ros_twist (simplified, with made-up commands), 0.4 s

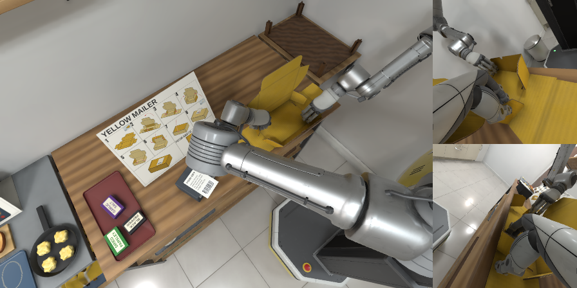R 464 -159 21, 11 4 -99, 9 99 5, 47, tips 13 19 134, 25 82 136, 6 83 135, -11 83 132. L 564 89 53, 19 -17 -97, 50 86 -5, 0, tips 17 -42 133, 23 -56 135, 7 -55 134, -11 -53 130. Base. Camera 258 496 916, 37 -22 -90, -59 -80 -5

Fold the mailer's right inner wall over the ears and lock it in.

right_twist: {linear: {x: 0.099, y: -0.033, z: 0.049}, angular: {x: 0.06, y: -0.10, z: 0.02}}
right_gripper: {position: 0.048}
right_thumb: {thumb_x: 0.000, thumb_y: 0.000, thumb_z: 0.000}
right_index: {index_x: 0.000, index_y: 0.000, index_z: 0.000}
right_middle: {middle_x: 0.000, middle_y: 0.000, middle_z: 0.000}
right_ring: {ring_x: 0.000, ring_y: 0.000, ring_z: 0.000}
left_twist: {linear: {x: 0.000, y: 0.000, z: 0.000}, angular: {x: 0.00, y: 0.00, z: 0.00}}
left_gripper: {position: 0.000}
left_thumb: {thumb_x: 0.000, thumb_y: 0.000, thumb_z: 0.000}
left_index: {index_x: 0.000, index_y: 0.000, index_z: 0.000}
left_middle: {middle_x: 0.000, middle_y: 0.000, middle_z: 0.000}
left_ring: {ring_x: 0.000, ring_y: 0.000, ring_z: 0.000}
cmd_vel: {linear: {x: 0.000, y: 0.000}, angular: {z: 0.000}}
